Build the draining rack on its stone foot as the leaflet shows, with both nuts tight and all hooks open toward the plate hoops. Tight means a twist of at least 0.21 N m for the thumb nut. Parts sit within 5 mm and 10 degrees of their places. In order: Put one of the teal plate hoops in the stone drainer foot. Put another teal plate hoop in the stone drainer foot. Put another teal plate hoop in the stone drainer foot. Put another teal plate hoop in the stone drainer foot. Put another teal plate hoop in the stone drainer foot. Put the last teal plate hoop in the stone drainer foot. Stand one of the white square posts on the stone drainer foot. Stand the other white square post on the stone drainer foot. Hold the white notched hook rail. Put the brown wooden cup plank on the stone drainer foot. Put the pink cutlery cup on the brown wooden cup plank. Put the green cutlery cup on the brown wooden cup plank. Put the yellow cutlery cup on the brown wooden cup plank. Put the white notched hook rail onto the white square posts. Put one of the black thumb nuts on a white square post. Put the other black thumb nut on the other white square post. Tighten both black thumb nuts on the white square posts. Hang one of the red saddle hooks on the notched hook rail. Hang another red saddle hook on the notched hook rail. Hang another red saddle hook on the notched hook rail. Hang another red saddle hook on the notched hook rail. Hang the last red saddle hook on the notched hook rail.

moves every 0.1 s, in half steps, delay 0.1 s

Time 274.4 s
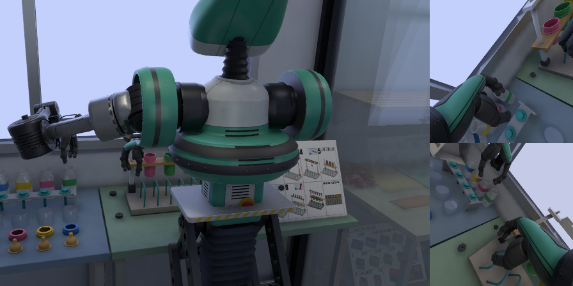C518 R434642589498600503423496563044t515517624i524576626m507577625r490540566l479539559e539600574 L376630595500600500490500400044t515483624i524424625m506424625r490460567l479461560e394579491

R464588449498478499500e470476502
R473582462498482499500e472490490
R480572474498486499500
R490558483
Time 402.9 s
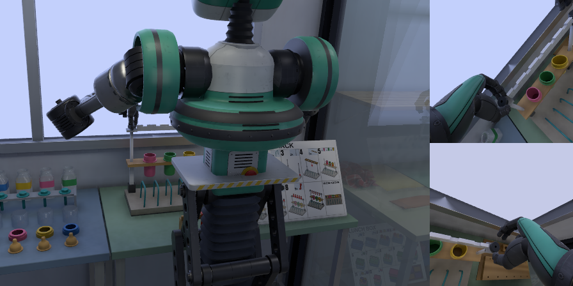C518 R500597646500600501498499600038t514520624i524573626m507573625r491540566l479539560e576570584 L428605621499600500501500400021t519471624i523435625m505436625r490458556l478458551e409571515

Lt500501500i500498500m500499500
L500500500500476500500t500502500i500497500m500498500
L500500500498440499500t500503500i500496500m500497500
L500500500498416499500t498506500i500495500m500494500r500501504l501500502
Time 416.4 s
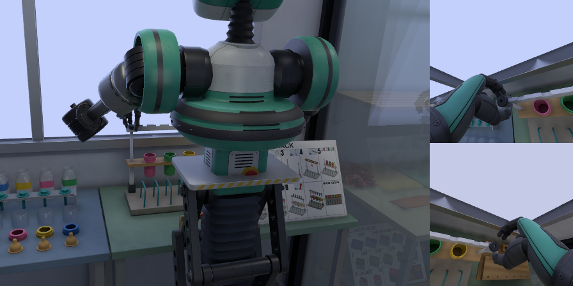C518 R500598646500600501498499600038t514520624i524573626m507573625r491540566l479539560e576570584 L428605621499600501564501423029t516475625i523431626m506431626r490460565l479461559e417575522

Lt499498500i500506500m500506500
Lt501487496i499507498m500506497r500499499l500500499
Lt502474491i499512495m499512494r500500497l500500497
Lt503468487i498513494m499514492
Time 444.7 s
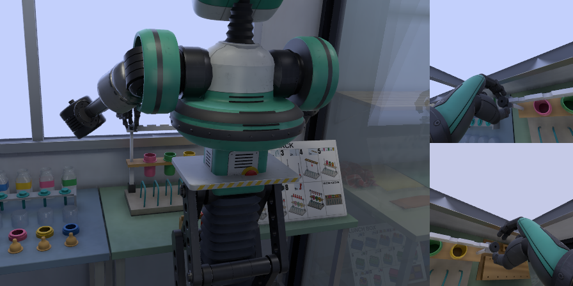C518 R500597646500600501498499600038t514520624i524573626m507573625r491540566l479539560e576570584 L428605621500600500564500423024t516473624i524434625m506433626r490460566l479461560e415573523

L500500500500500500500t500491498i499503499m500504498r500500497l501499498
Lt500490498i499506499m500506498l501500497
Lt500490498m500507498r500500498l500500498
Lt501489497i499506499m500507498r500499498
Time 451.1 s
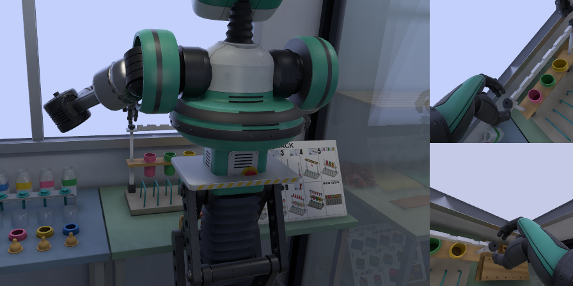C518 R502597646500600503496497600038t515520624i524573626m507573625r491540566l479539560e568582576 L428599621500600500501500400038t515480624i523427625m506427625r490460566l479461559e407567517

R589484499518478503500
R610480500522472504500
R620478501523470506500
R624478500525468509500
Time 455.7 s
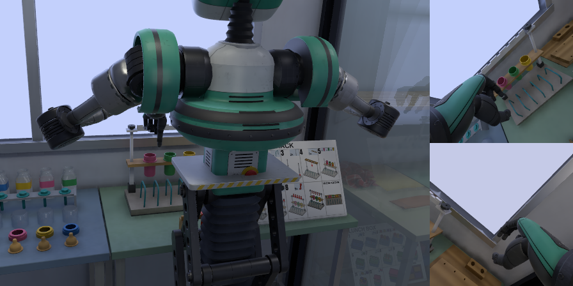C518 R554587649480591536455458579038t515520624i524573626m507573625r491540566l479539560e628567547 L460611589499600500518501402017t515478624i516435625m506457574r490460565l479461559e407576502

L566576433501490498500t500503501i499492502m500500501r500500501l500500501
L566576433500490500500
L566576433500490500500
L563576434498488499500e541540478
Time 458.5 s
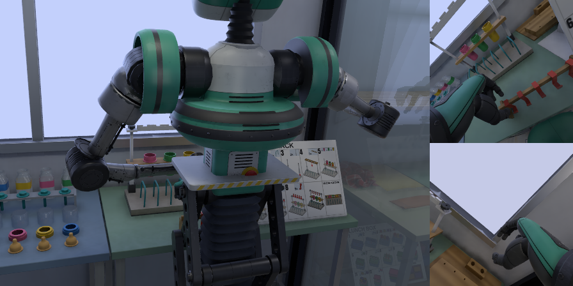C518 R554587649480591536455458579038t515520624i524573626m507573625r491540566l479539560e628567547 L489658559498600501531501405018t515477625i515431626m506457574r490460566l478461559e427596490

L496526501499502502500
L498520499
L500510500
L500504500
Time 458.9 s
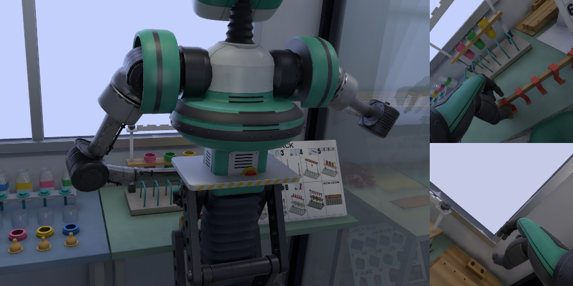C518 R554587649480591536455458579038t515520624i524573626m507573625r491540566l479539560e628567547 L488663559497600500530501405017t515476625i515431626m506457574r490460566l478461559e427597490

hold
hold
Lt500497500i500503500
Lt500495500i500506500
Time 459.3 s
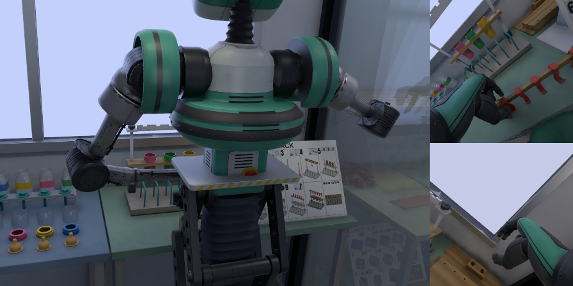C518 R554587649480591536455458579038t515520624i524573626m507573625r491540566l479539560e628567547 L488664560497600501530501405017t515476625i515431626m506457574r490460566l478461559e427597490

Lt500495500
Lt499495500i500506500
Lt499496500i500506500
Lt499495500i500506500
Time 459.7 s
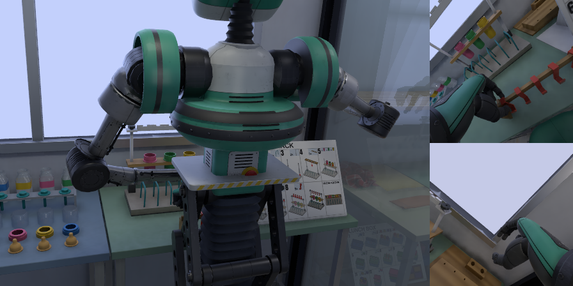C518 R554587649480591536455458579038t515520624i524573626m507573625r491540566l479539560e628567547 L488664560497600501530501405006t515469625i516439626m506457574r490460566l478461559e427597490

Lt500495500i501506500
Lt501498499i501504499
Lt501494498i501508497m500500498r500500498l501500499
Lt501492497i501508497m500500497r500500497l501500497
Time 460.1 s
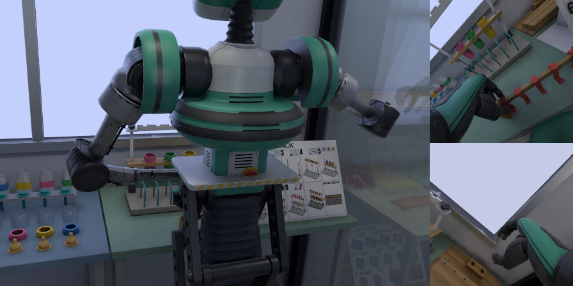C518 R554587649480591536455458579038t515520624i524573626m507573625r491540566l479539560e628567547 L488664560497600501530501405004t515468625i516442626m506457574r490460565l479461559e427597490

Lt501490498i501508498m500500497
Lt501491498m500500497r500500497l501500497
Lm500500497r500500497
Li501509497m500500497l500500498
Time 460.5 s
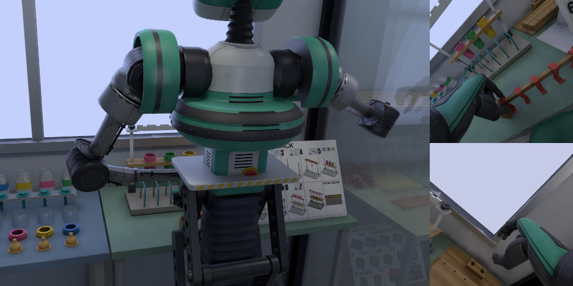C518 R554587649480591536455458579038t515520624i524573626m507573625r491540566l479539560e628567547 L488664560497600501530501405003t515467625i516441626m506456570r491460562l479461556e427597490

Lm500500497r500500497l500500498
hold
L500494500i501508497m500500497r499499498l500499499
L501488498
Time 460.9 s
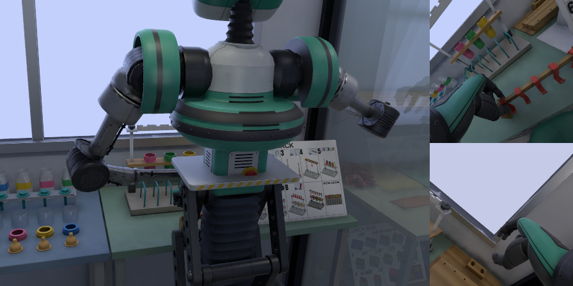C518 R554587649480591536455458579038t515520624i524573626m507573625r491540566l479539560e628567547 L488663560497600501530501405003t515467625i516442626m506456567r490460559l479461553e427597490

L501474496
L502462494m500499499r500498499l500499499
L502452492e487492503
L500448492
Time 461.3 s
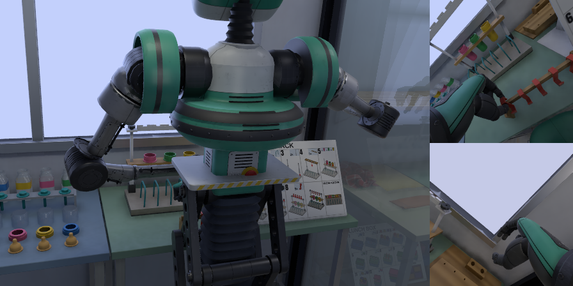C518 R554587649480591536455458579038t515520624i524573626m507573625r491540566l479539560e628567547 L489656558497600501530502405004t515467625i516441626m507455565r490458558l478459553e425596489

L500456492
L502470494
L501486498
hold
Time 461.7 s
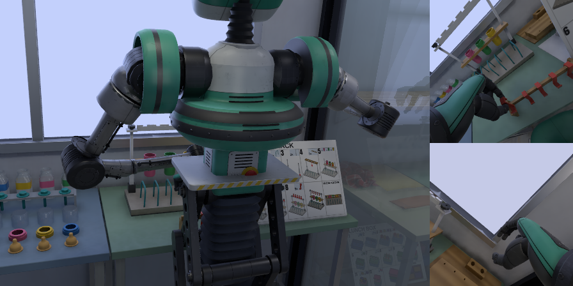C518 R554587649480591536455458579038t515520624i524573626m507573625r491540566l479539560e628567547 L489649557497600501530501405004t515467625i516441626m507455565r490458557l478459552e424595489

hold
hold
L494492509
L486482521
L471466540501500498500
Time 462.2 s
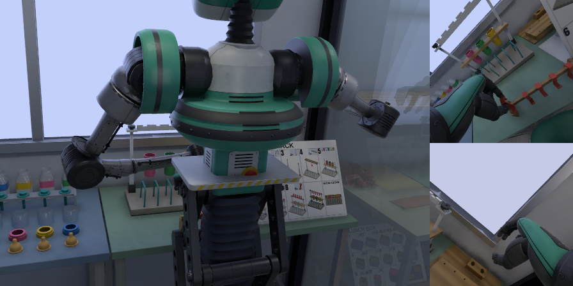C518 R554587649480591536455458579038t515520624i524573626m507573625r491540566l479539560e628567547 L488649558497600501530502405004t515467625i516441626m507455565r490458557l478459552e424595490

L460450558
L452438572499500498500e472474536
L446434577e472470542
L444432578e476470541
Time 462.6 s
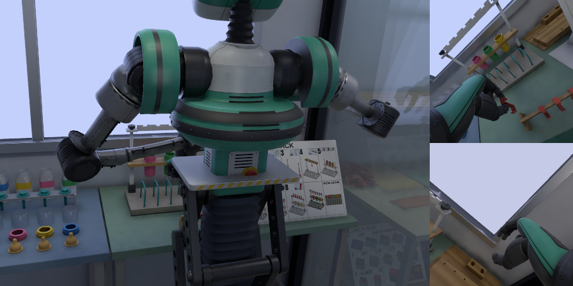C518 R554587649480591536455458579038t515520624i524573626m507573625r491540566l479539560e628567547 L481639569498600500530501405004t515467625i516441626m507455565r490458557l478459552e420591494

L446430579e481472540
L445430581501498498500e485472541
L445432581e487472542
L445432581
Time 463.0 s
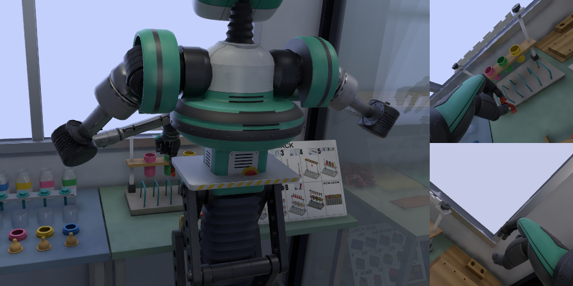C518 R554587649480591536455458579038t515520624i524573626m507573625r491540566l479539560e628567547 L468624586499600500531500405004t515467625i516441626m507455565r490458557l478459552e415585503

L445432581498500499500
L445430581499498498500
L446430579
L446432579
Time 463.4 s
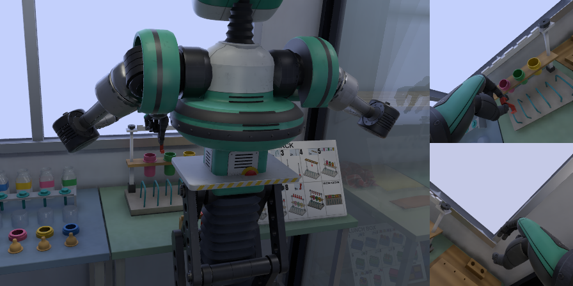C518 R554587649480591536455458579038t515520624i524573626m507573625r491540566l479539560e628567547 L456609603500600499532499405004t515467625i516441626m507455565r490458557l478459552e414579513

L446434579500500500500
L452446570501500498500
L462462558501498498500
L473488538
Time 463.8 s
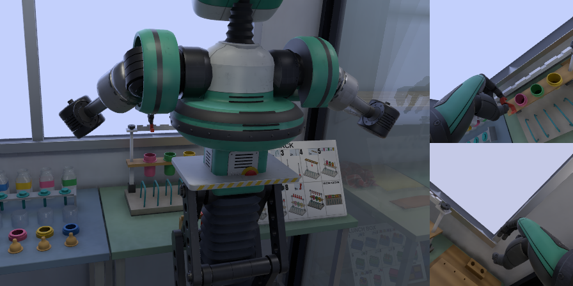C518 R554587649480591536455458579038t515520624i524573626m507573625r491540566l479539560e628567547 L445595619502600498533498406004t515467625i516441626m507455565r490458557l478459552e415572523

L486506521
L494514507e498496499
L498512499
L498506499
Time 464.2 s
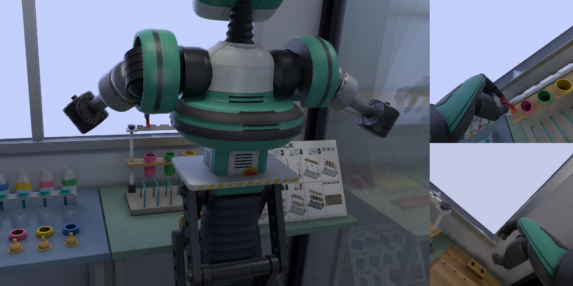C518 R554587649480591536455458579038t515520624i524573626m507573625r491540566l479539560e628567547 L441595625502600498533498406004t515467625i516441626m507455565r490458557l478459552e416570526

hold
hold
hold
hold
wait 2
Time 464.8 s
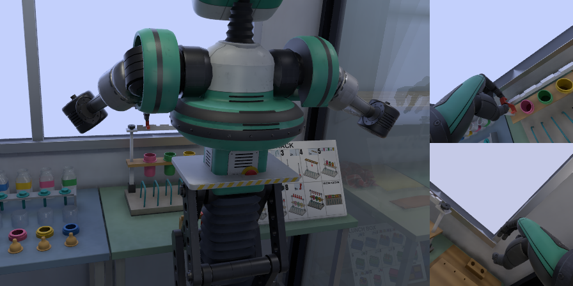C518 R554587649480591536455458579038t515520624i524573626m507573625r491540566l479539560e628567547 L441596625502600499534498406004t515467625i516441626m507455565r490458557l478459552e416570526

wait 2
L498506499
L494512500499500502500
L491516502499502504500
L491518502
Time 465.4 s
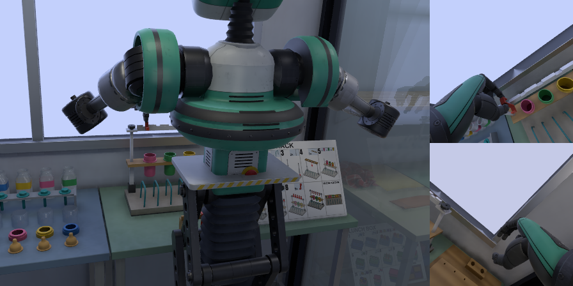C518 R554587649480591536455458579038t515520624i524573626m507573625r491540566l479539560e628567547 L440598625501600499534498406004t515467625i516441626m507455565r490458557l478459552e416570526

L495516503
L497512505
L499512504
L499516502
